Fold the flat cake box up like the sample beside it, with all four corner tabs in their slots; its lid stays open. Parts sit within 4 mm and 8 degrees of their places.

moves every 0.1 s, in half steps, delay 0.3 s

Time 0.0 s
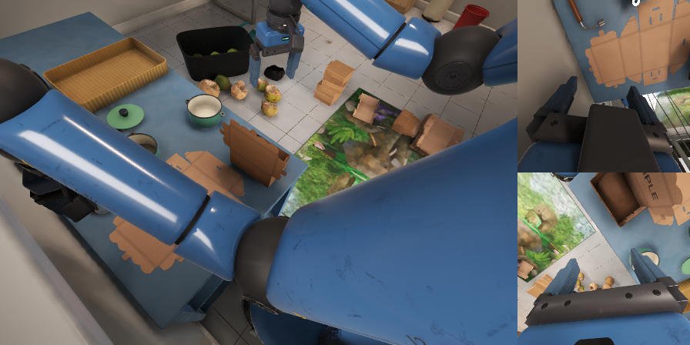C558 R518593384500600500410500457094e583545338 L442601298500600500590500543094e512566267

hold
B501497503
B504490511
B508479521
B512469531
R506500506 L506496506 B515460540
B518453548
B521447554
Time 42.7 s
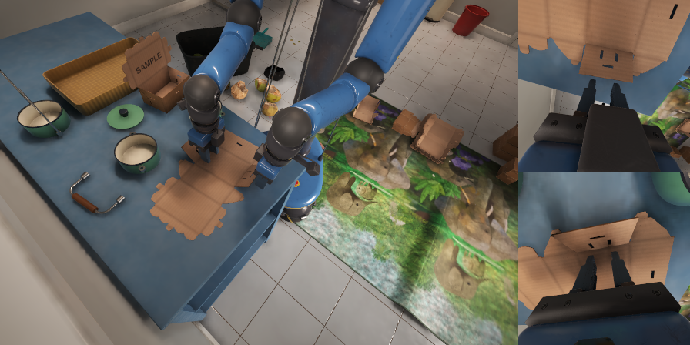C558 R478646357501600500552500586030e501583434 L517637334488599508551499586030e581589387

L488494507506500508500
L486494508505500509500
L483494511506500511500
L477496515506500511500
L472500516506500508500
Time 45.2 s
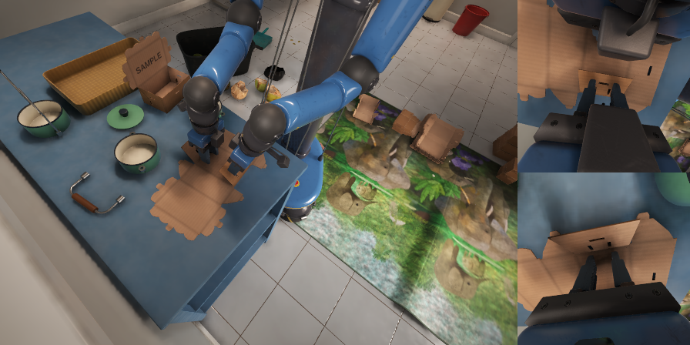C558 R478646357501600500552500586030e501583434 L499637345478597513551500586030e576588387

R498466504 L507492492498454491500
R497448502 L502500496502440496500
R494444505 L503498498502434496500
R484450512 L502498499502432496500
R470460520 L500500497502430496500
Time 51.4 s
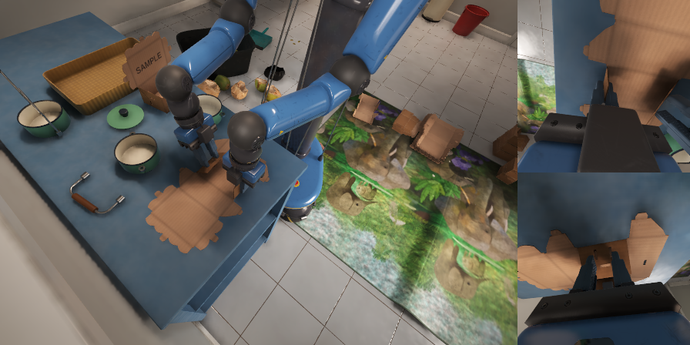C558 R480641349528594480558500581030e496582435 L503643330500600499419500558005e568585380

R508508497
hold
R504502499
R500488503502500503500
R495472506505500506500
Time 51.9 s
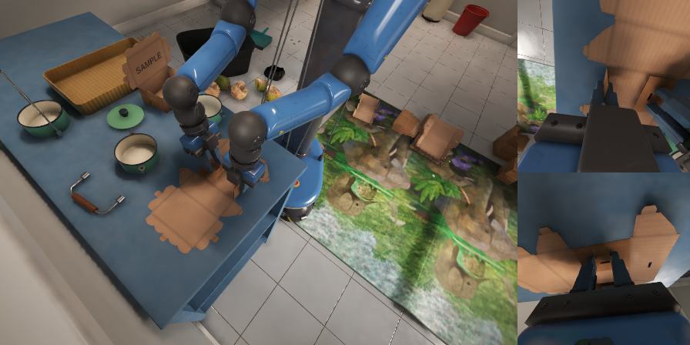C558 R482644347528594480558500581030e497582433 L503643330500600499419500558005e568585380

R490458510510500513500
R485450514515500519500
R478448517517500525500
R473452524518500527470
R469468544517500522500
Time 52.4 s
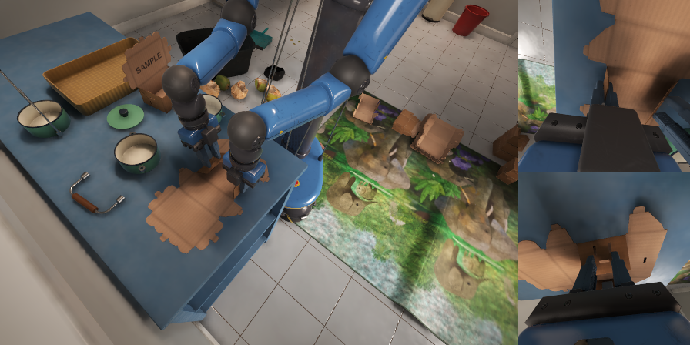C558 R480635349519597486558500581030e498581432 L503643330500600499419500558005e568585380

R466488567516500521500
R473518584516500521500
R486540587516500521500
R501552570513500517500
R508554550511500514500
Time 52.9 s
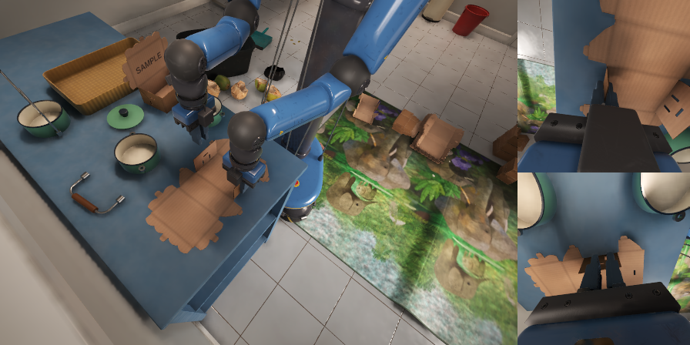C558 R471629364498600502558500581000e500584437 L503643330500600500419500558005e568585380

R508548527507500510500
R505536509
R504520502501500502500
R503510500
hold
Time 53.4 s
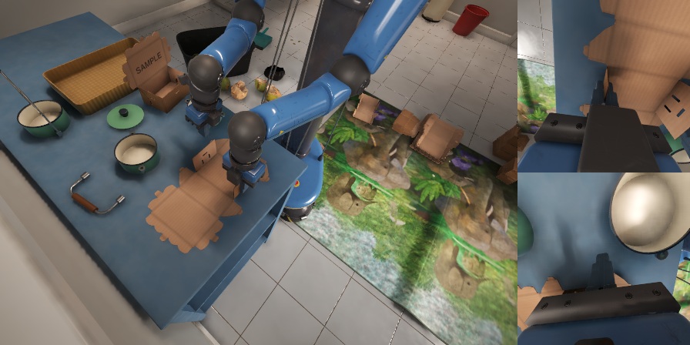C558 R471642376487599510558500581000e504587446 L503643330500600500419500558005e568585380

hold
hold
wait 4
R510508493 L503500500503500500500
R516514488500498500500 L502500499506500498500
R514512489 L503500498
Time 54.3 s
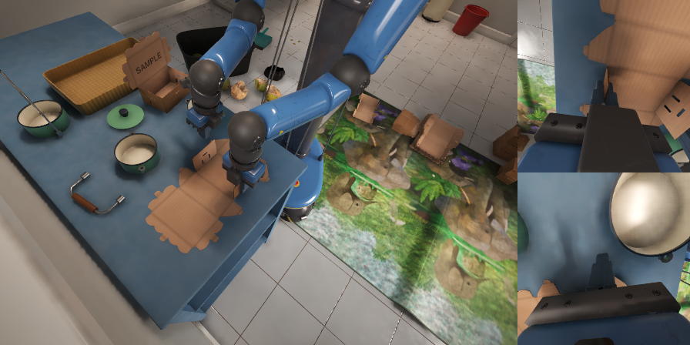C558 R471643376487599510558500581000e504587446 L503643330500600499419500558005e568585380

R511508494
hold
R506502498
R506500498
R508498497
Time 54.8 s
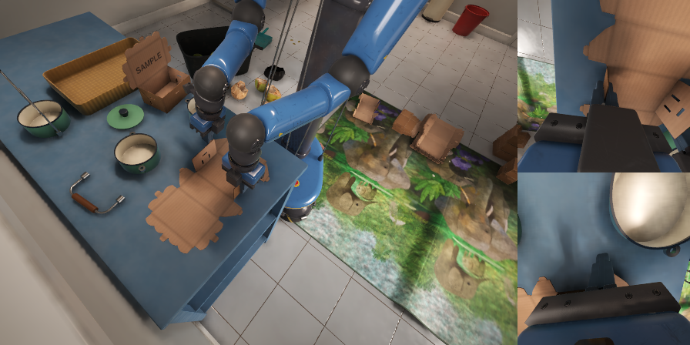C558 R474645374487599510558500582000e504587445 L503642330501600502419499558005e567584379

R508498497
R509496495
R511494494 L500502503500500503500
R511494494 L500504503497500502500
R511496494 L501504502497500502500
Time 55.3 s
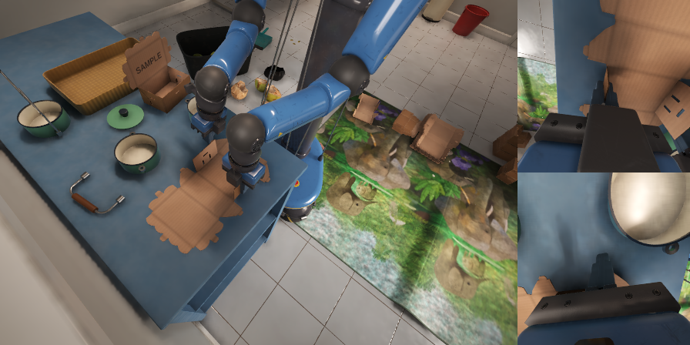C558 R474645373486599510558500582000e504587444 L503642330501600501419500558005e567584379

R511498494
R511502494
R510508493
R506510495
R504510499
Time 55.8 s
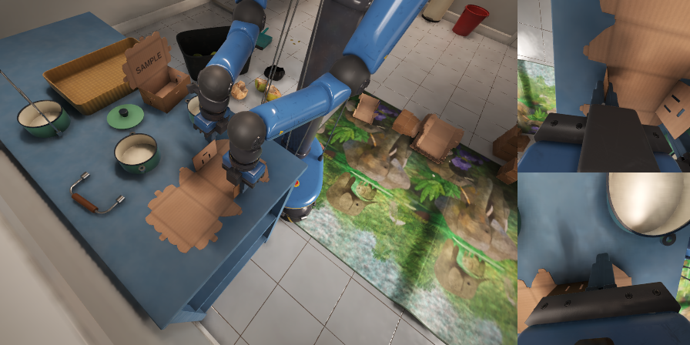C558 R477644372487599510558500582000e505586443 L503643330500600500419500559005e568585380

hold
R503504500
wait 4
R500498503499500498500
R495492506495500494500
R490496507491500489500
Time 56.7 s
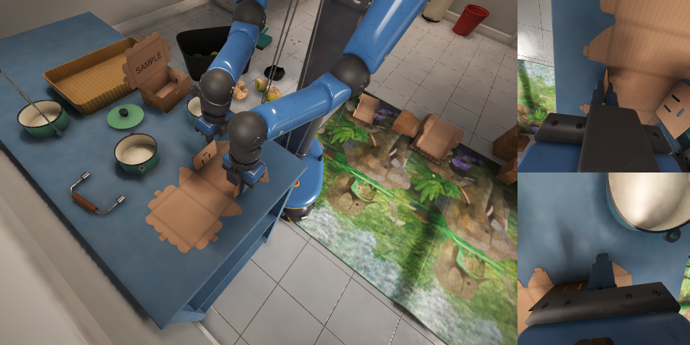C558 R477645371487599510558500582000e505586443 L503643330500600500419500559005e568585380

R490504507490500487500
R496510505490500487500
R503512500490500487500 L504502499502500499500
R508510497494500492500
R506504495498500497500
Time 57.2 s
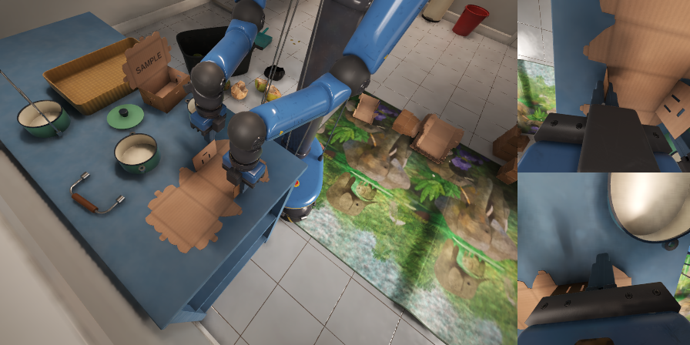C558 R475644372494600504558500582000e504587446 L503643330500600500419500559005e568585380

R505500496 L503502500
R506498498
R506494498
R508488497 L501502502500498503500
R508486494501500502500
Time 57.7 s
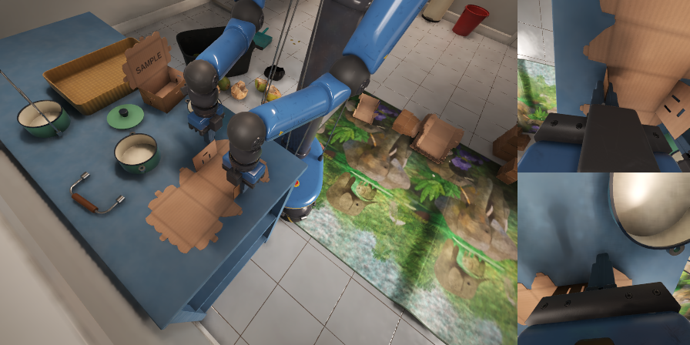C558 R476646372500600500558500582000e504588448 L503643330500600500419500559005e568584380

R512486493502500503500
R518488491504500505500 L501502502
R521490489505500506500
R522494486504500505500
R523498485502500503500
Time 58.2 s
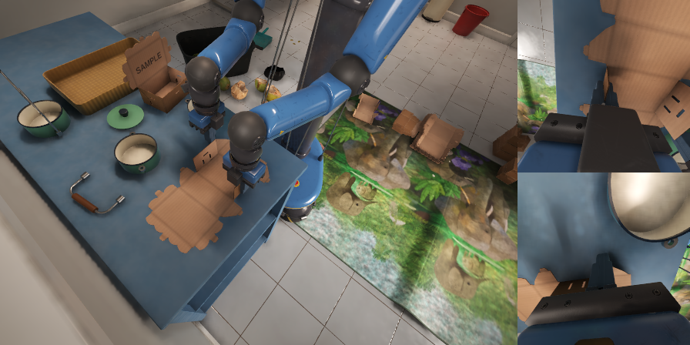C558 R477642371498600501558500582000e504587446 L503643330500600499419501559005e568585380

R523502485 L503502500500500500500
R522502486
R515500491
R506500498
R493498508
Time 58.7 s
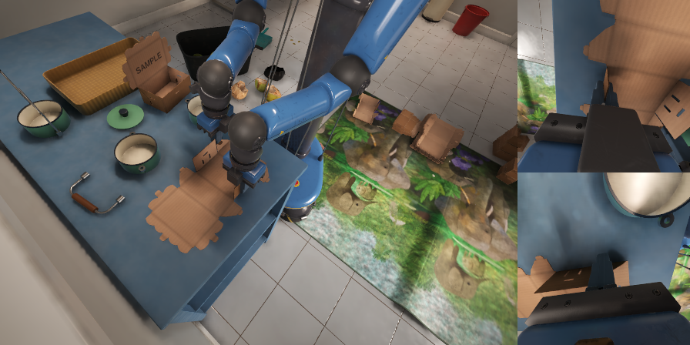C558 R483641368495600504558500582000e505586443 L503643330500600499419500558005e568585380

R479496516
R469496522
R460496523501500502500
R452502507505500506500
R447508483506500511500
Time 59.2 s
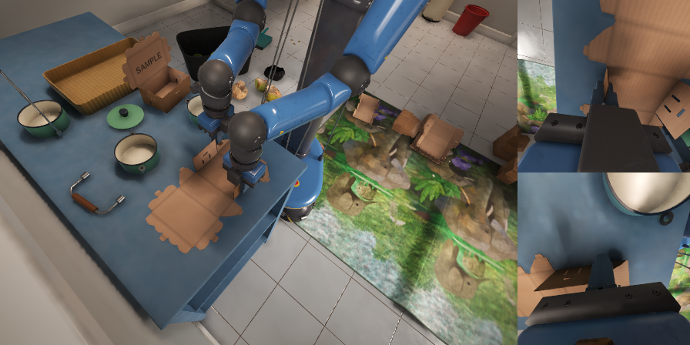C558 R480640369495600504558500582000e504587444 L503643330500600499419500558005e568585380

R445510461506500511500 L502502499
R446508446505500506500
R450506438504500505500
R454506437
R462506444501500504500
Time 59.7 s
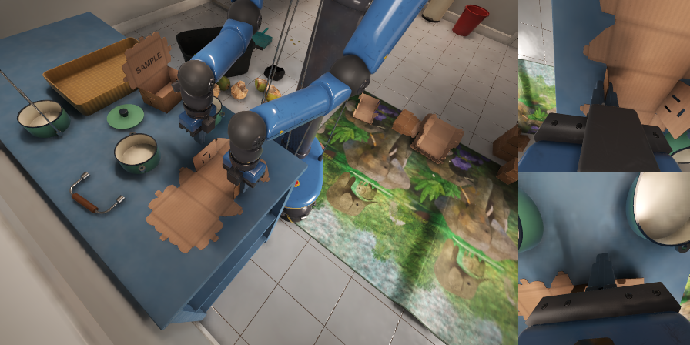C558 R466641365489599508558500582000e499582434 L503643330500600499419500558005e568585380

R467506454
R477504467
R486502478
R493500488
R499500496
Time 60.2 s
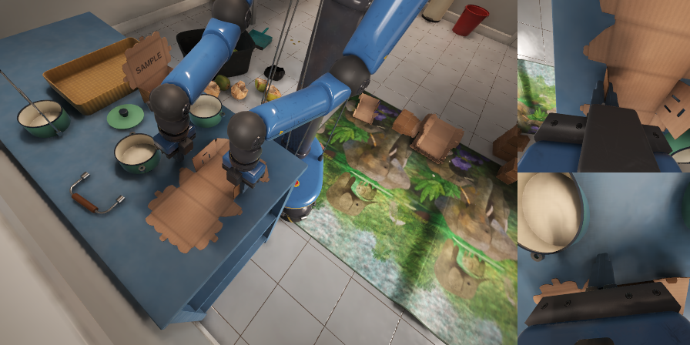C558 R454643350487599510558500581000e492572418 L503643330500600499419500558005e568585380

hold
hold
R509508495 L504500502496500505500
R514514492 L504496502492500509500
R514510492
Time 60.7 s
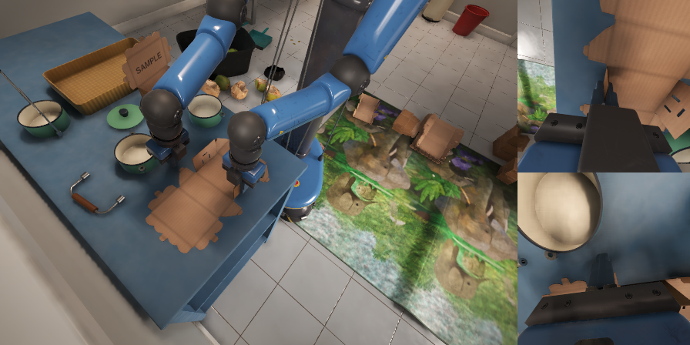C558 R452643348487599509558500581000e491570416 L503643330500600499419500558005e568585380

R509506495
R507504500
R506500498
R508498497
R510498497
